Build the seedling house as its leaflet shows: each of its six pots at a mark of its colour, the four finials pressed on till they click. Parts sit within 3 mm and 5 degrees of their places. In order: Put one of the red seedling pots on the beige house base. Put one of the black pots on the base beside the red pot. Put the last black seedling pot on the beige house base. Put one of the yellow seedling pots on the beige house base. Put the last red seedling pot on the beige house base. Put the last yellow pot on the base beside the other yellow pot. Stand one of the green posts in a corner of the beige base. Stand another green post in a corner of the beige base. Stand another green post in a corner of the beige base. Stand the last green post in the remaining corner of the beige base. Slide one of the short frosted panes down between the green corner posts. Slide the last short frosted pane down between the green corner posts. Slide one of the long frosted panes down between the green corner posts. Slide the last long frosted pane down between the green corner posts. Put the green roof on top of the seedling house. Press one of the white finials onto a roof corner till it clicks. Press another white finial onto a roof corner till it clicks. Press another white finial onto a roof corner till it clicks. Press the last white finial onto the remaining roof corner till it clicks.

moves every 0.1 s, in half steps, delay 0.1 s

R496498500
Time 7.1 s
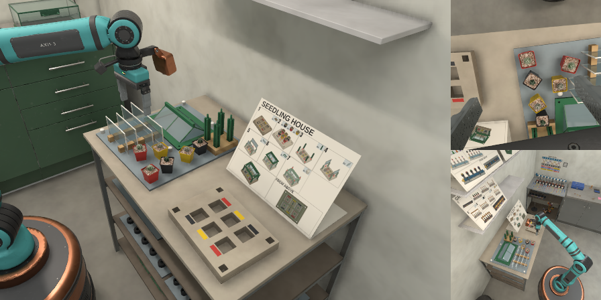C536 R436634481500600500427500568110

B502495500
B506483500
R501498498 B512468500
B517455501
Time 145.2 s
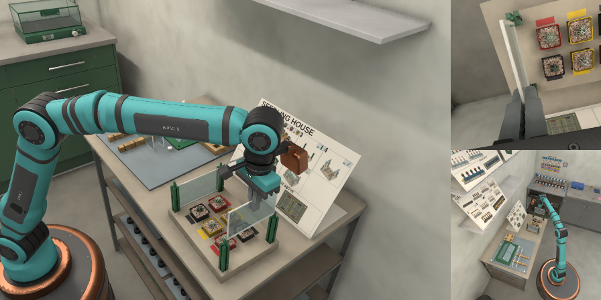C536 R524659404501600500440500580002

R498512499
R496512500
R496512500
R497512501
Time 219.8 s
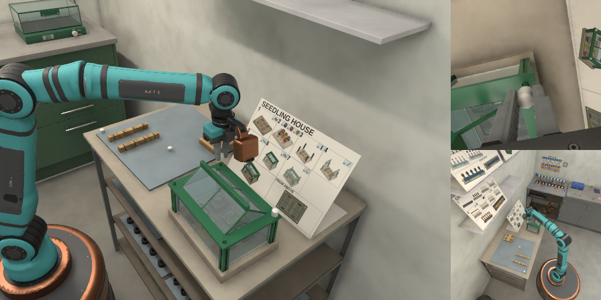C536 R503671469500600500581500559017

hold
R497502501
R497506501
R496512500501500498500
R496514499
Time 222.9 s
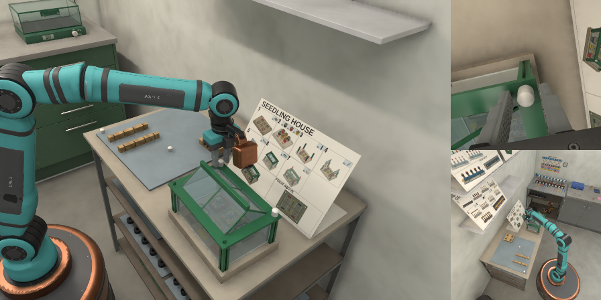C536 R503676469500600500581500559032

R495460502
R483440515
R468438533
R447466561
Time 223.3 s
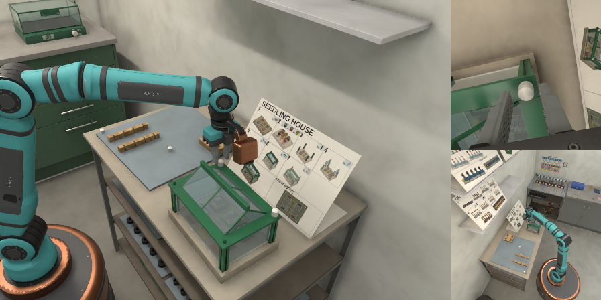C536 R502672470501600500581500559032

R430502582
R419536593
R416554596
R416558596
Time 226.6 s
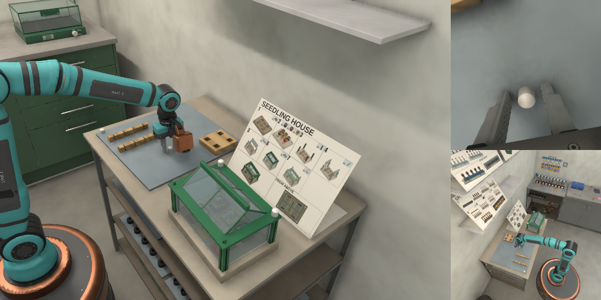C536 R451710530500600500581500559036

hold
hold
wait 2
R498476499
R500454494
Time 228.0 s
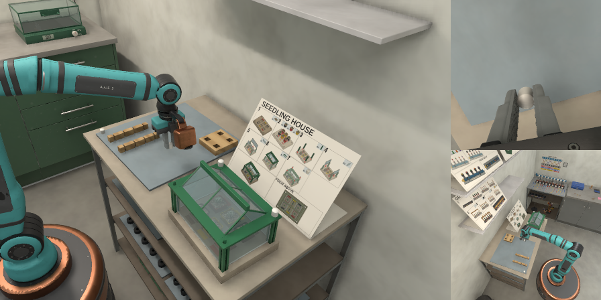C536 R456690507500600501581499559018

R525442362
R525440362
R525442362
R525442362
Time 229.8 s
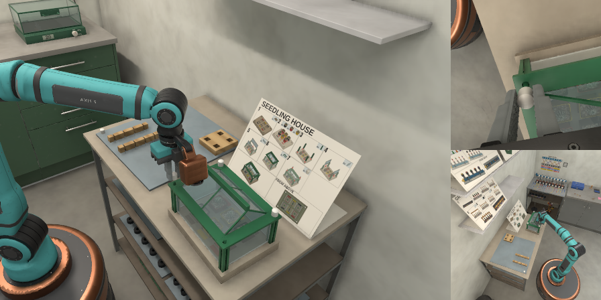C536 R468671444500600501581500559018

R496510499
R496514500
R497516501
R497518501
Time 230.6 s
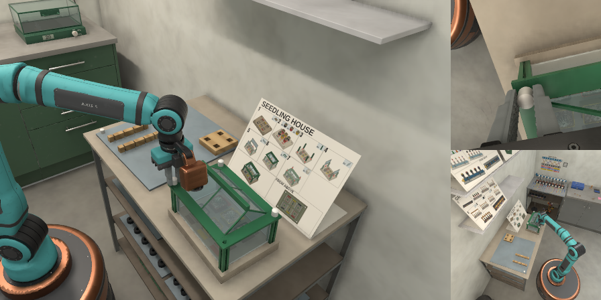C536 R468676444500600501581500559018

R497516501
R497518501
hold
R498516499499500502500
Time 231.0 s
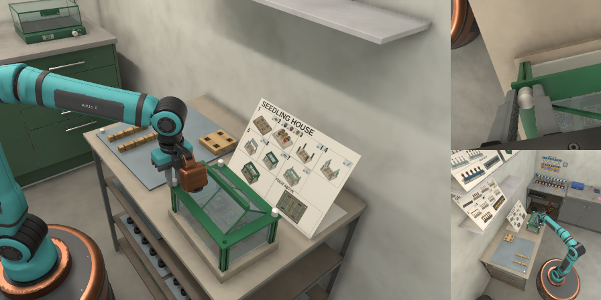C536 R468677444500600500580499559018

R498512499
R498506499
R498500499
R498494499500500500500
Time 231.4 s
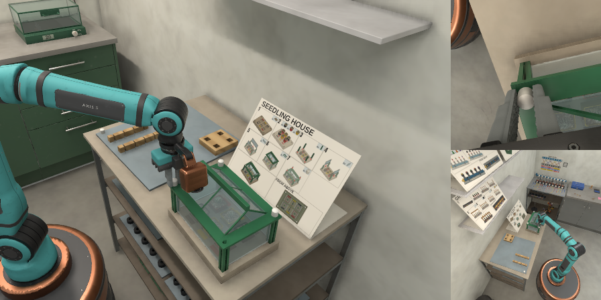C536 R468677444500600500580500559018

R498492499
hold
R496492500
hold
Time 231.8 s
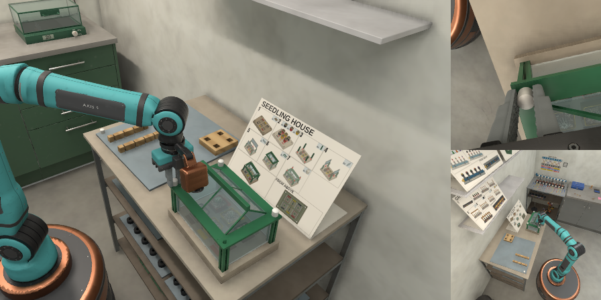C536 R468677444500600500580500559018

hold
hold
hold
R498494499500500500514
hold
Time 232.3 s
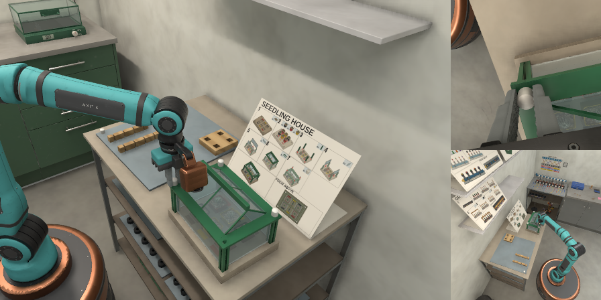C536 R468677444500600500580500559018

hold
hold
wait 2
R496478500
R494456504
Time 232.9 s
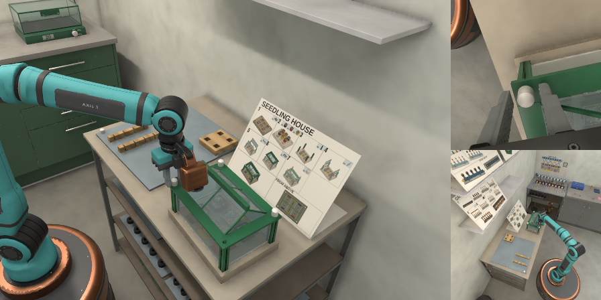C536 R468676444500600500580500559032

R482434519
R465428540
R442448568
R422478592
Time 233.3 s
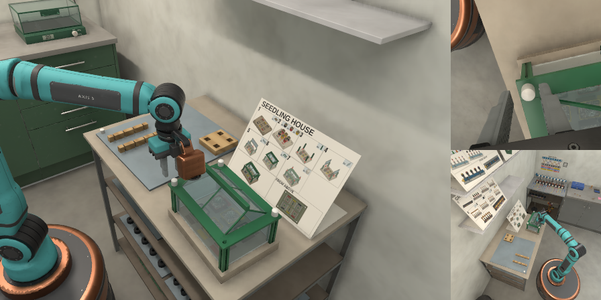C536 R466667448500600500581500559032

R410506605
R406522612
R406528612
R406530612
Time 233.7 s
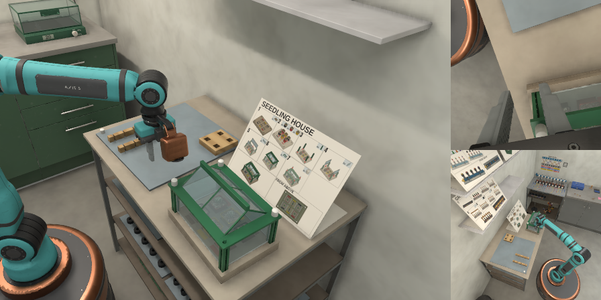C536 R452668464500600499580500559032

R406530612
R406530612
R405532614
R405532614
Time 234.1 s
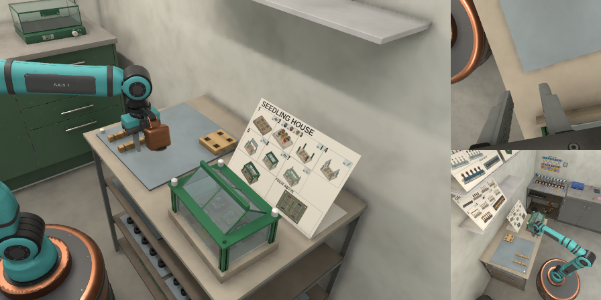C536 R437673482500600499580500559032

R405532614
R406532612
R406532612
R406532612
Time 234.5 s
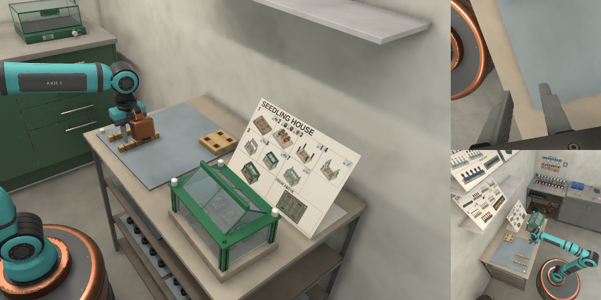C536 R422678500500600499581500559032

R406532612
R406532612
R408532612
R408532612
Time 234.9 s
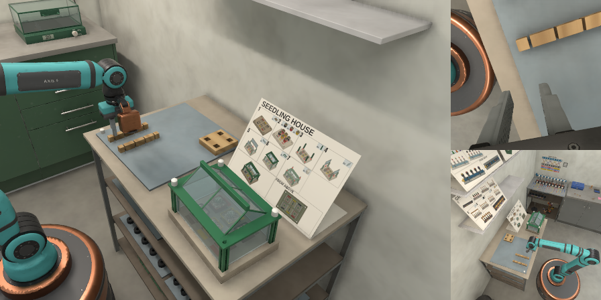C536 R407683518500600499581500559032

R407532614
R405534614
R406534612
R408538610
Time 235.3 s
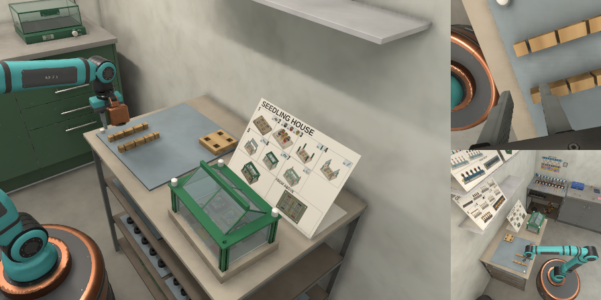C536 R393689536500600499581500559032

R412546606
R420554596
R441556570
R465552542
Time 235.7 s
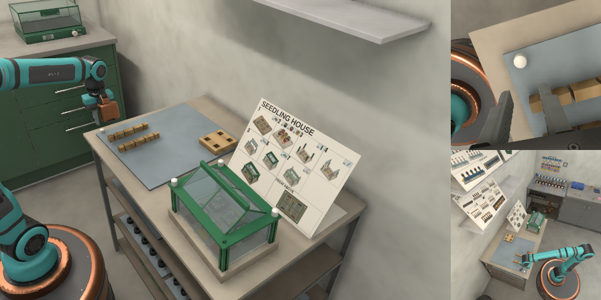C536 R379696553500600499581500559032

R482536519
hold
R497506501
hold
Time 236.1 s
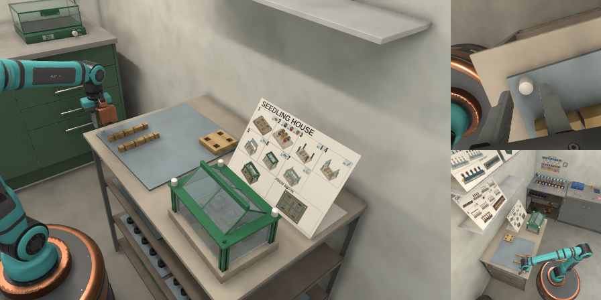C536 R376702557500600500580500559032

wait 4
R501498498
hold
hold
R500508496501500498504
R500518494
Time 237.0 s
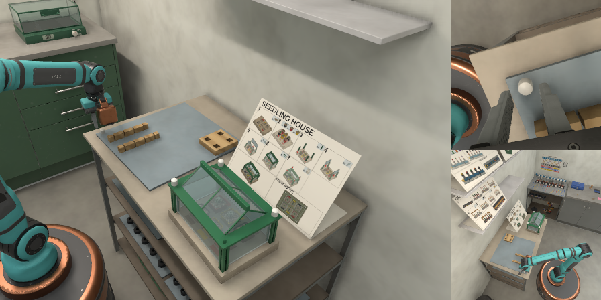C536 R376702557500600500580500559032

R500528494
R501530496
R501530498
R498528499
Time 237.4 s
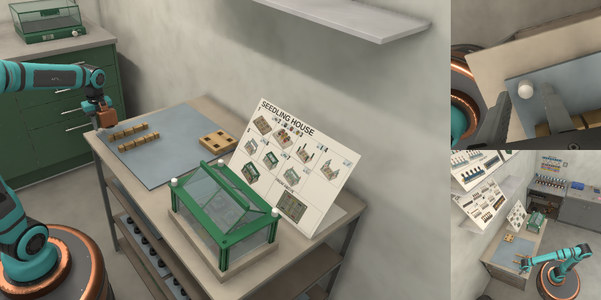C536 R376706556500600500580500559036

R499520497
hold
hold
hold
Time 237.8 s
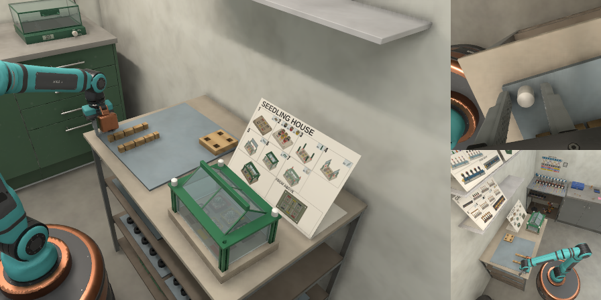C536 R376710556500600500580500559036

hold
R498496499500500500464
hold
hold
hold
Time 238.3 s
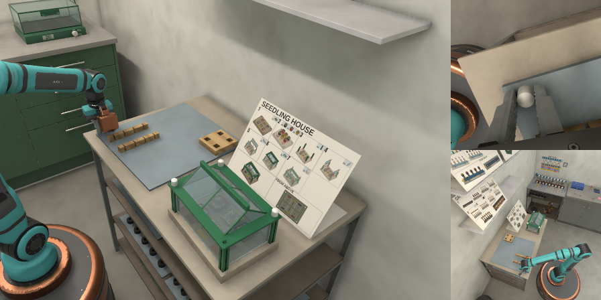C536 R376710556500600500580500559018

hold
R501498498
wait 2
R501478498
R502458494
R519434473
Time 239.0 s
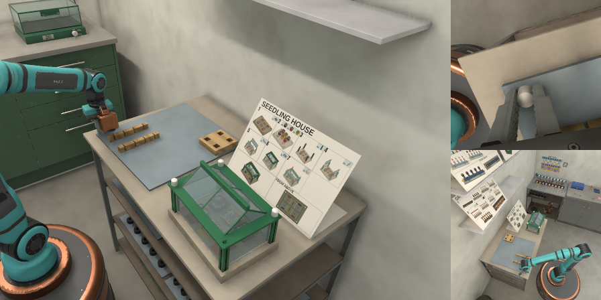C536 R376709556500600500580500559018

R540426447
R563430419
R577440401
R585452391
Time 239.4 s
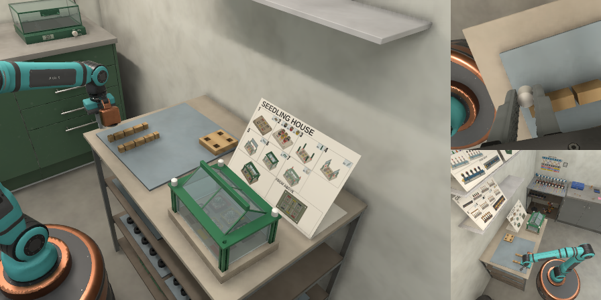C536 R383698548500600501580500559018

R587458385
R589462384
R590464382
R589466384
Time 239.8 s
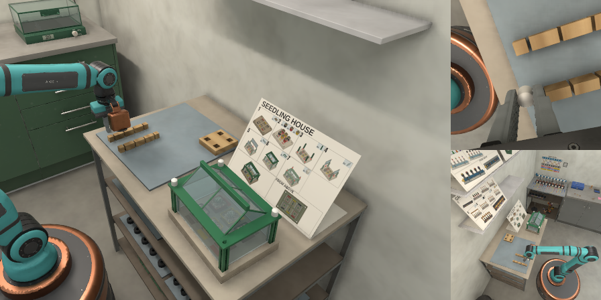C536 R397691530500600501580500559018

R589466384
R588464384
R590464382
R590464382
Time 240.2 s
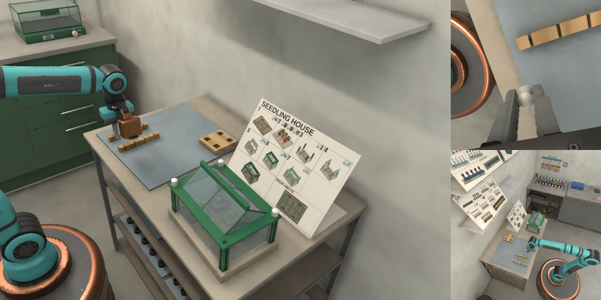C536 R412686512500600501580500559018

R590466382
R589466384
R589464384
R589464384
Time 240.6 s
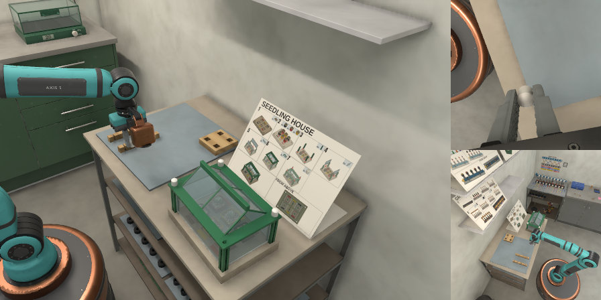C536 R426680494500600501580499559018

R589464384
R589466384
R590466382
R590464382
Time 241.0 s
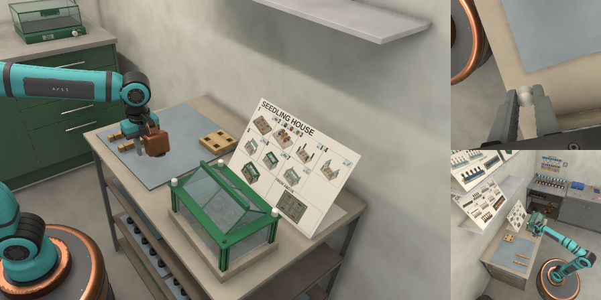C536 R440675476500600501580499559018

R590464382
R589464384
R589466384
R589466384
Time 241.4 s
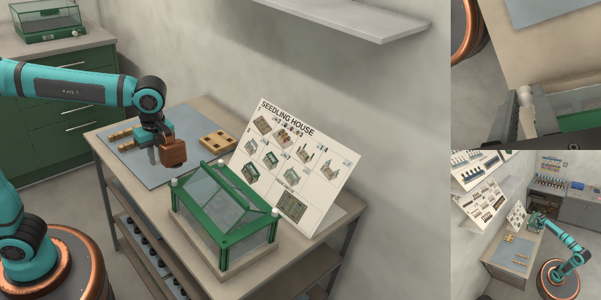C536 R455669457500600501580499559018

R589466384
R589464384
R589464386
R589464386
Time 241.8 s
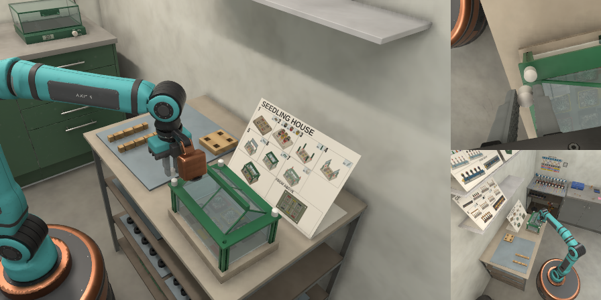C536 R470664439500600501580499559018

R589466386
R589466386
R589466384
R589466386
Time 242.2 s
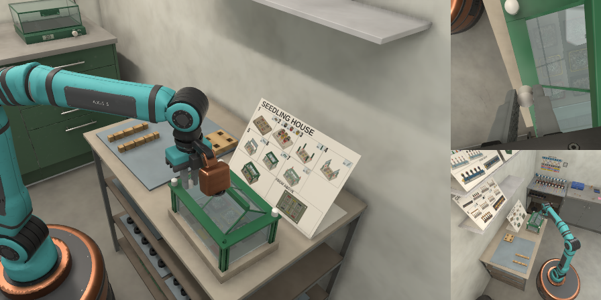C536 R484658421500600501580499559018

R587470385
R586488387
R583514390
R569552411
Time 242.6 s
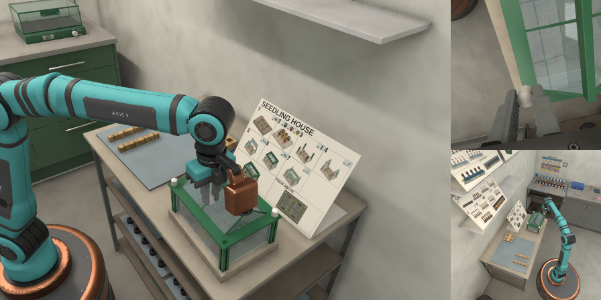C536 R499654402500600501580499559018

R549580433
R527586463
R511572483
R502544494
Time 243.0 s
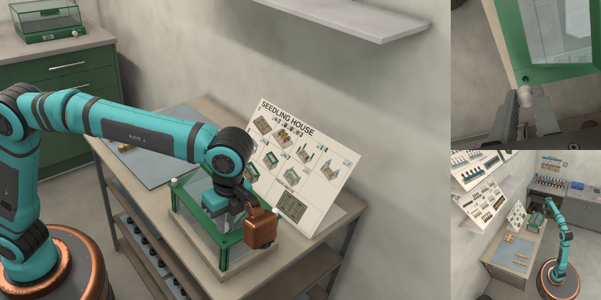C536 R507666392500600501580500559018

hold
hold
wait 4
R495496502
hold
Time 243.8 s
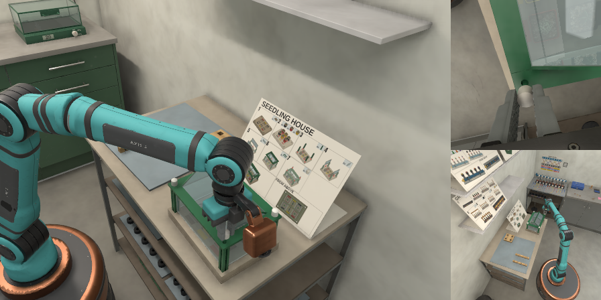C536 R507671391500600500580500559018

hold
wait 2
R498502499
R498506499
R498512499
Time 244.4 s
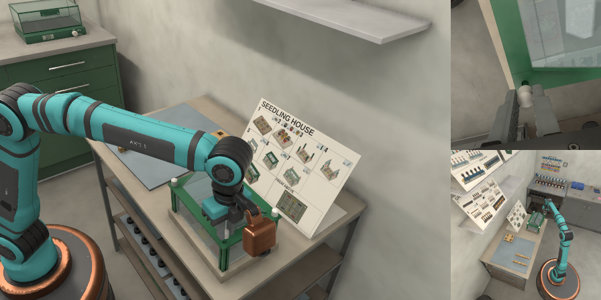C536 R507671392500600500580500559018

R496514500
R496516500
R496518500
R498518499
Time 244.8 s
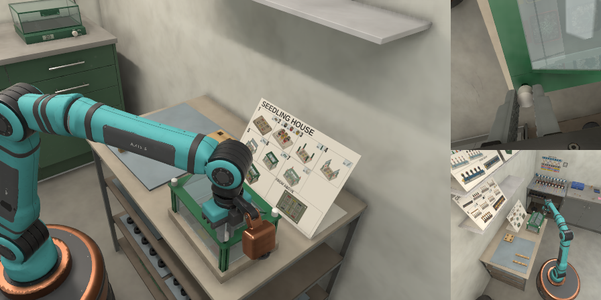C536 R507673392500600500580500559018

R498518499
R498518499
R497516501
R497516501
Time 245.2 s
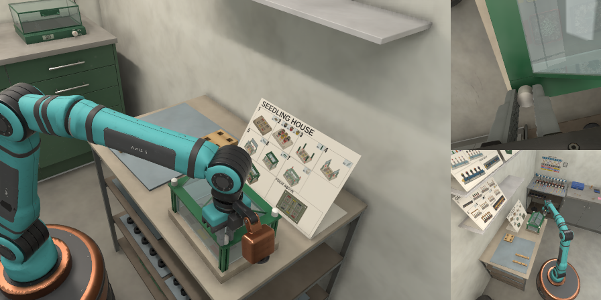C536 R507676392500600500580500559018

R498518499499500502500
R498518499
hold
R498512499
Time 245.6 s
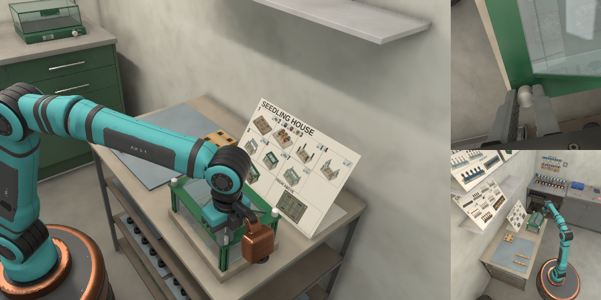C536 R507677392500600500580500559018

R498506499
R498498499
R497494501
R496492500
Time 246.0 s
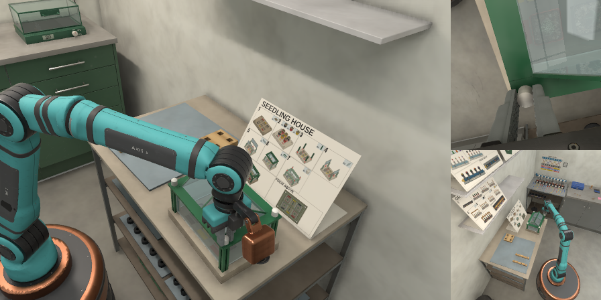C536 R507677392500600500580500559018

R496492500
hold
hold
hold
R497494501500500500514
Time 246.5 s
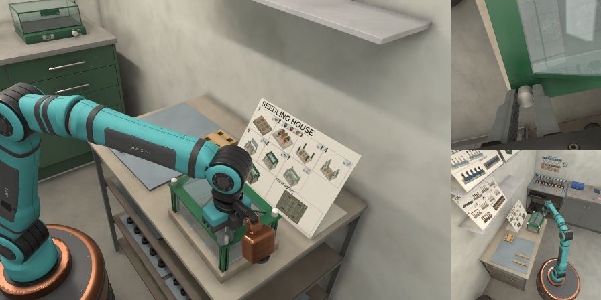C536 R507676392500600500580500559018

hold
hold
R498498499
hold
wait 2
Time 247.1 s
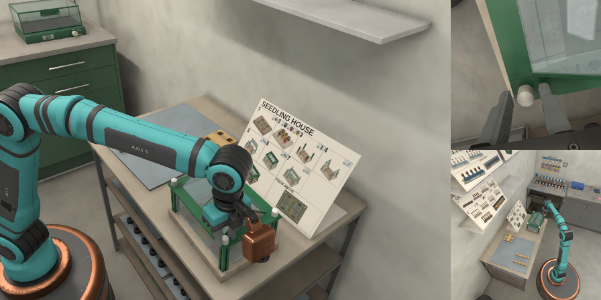C536 R507676392500600500580500559032

R497478501
R496454500
R489420502
R476394506
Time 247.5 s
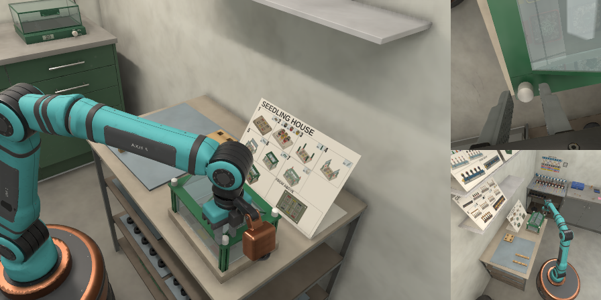C536 R507672392500600500580500559032

R459380512
R442374518
R429378522
R427388523
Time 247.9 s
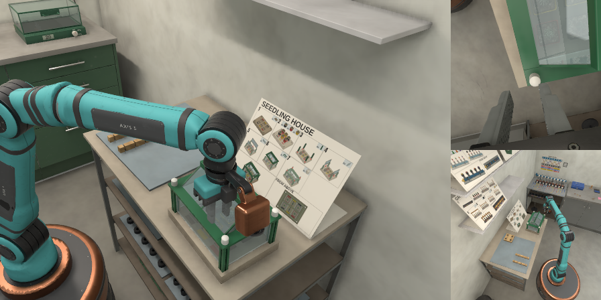C536 R501654394500600500580500559032

R436410521
R451434516
R471460508
hold
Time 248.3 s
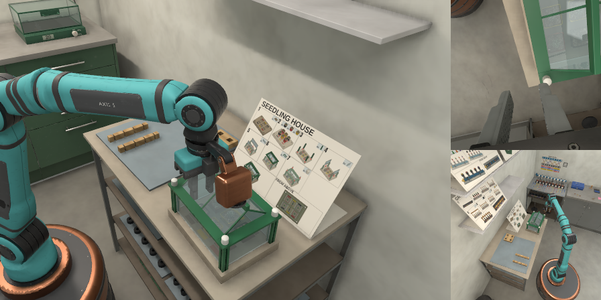C536 R492640397500600500580500559032

R494492500
R496496500
hold
hold
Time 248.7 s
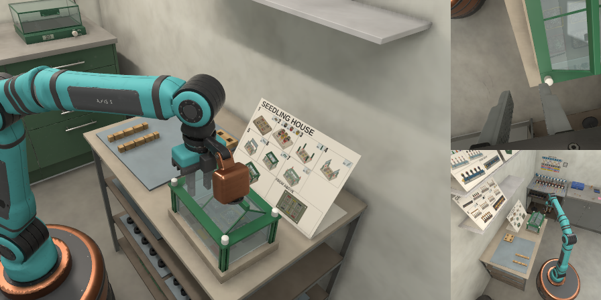C536 R491639397500600500580500559032

hold
hold
hold
hold
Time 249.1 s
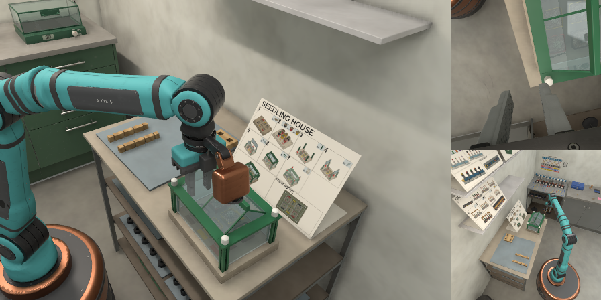C536 R491639397500600500580500559032

done
